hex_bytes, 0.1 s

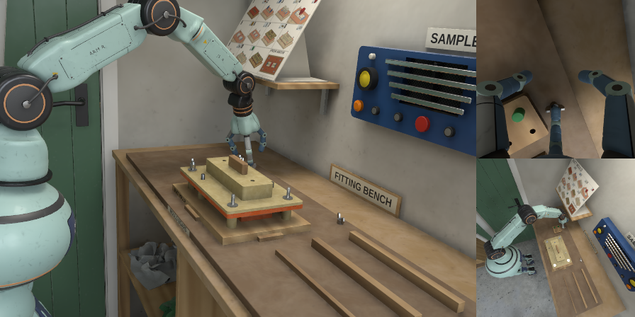R 59 417 1450, 18 95 27, 89 -4 -45, 80, tips 0 -48 147, 41 24 147, -41 24 147. Base. Camera 475, 2 29 96, 100 -6 0

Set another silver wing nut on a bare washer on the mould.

7E681A80380080080070B800800800800800800800800800800800800
